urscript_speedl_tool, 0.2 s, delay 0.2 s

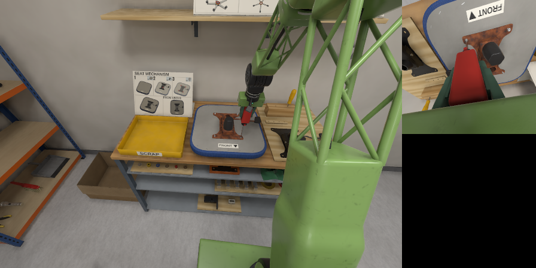R 229 517 676, 1 98 20, -100 0 5, 41. Base. Camera 1534, 0 69 72, 100 0 0

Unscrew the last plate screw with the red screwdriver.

speedl(in_tool([0.005, 0.000, 0.028, 0.00, 0.00, 0.00]), a=5)
rq_move(177)
set_base([0.000, 0.000, 0.00])
